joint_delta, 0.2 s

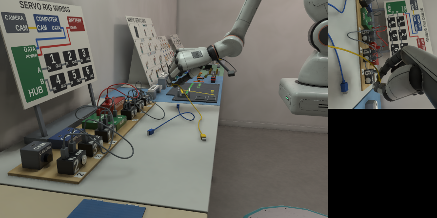R joints 8 17 141 -7 -51 -26, 625 -32 113, 60 -37 -71, 69 69 23, 0, tips 30 55 176, 31 86 179, 8 53 98, -14 52 85, -30 52 79. Torso joints 584. Base. Camera 392 1160 344, 22 -94 -28, -97 -23 1

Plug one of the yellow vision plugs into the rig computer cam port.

R543479471301547599500t503514495i499485495r500499501l501500500 B500500500
